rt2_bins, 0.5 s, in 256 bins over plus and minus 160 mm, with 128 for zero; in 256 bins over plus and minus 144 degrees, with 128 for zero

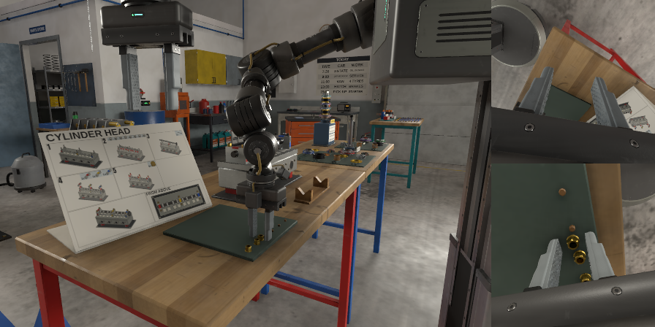R 364 -20 17, 0 0 -100, -96 27 0, 30. L 447 281 335, 0 1 -100, 100 5 0, 48. Base. Camera 196 679 343, 27 -94 -21, -96 -28 0

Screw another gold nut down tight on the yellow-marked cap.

0 128 128 128 128 128 128 255 128 128 128 128 128 128 145 128 128 128
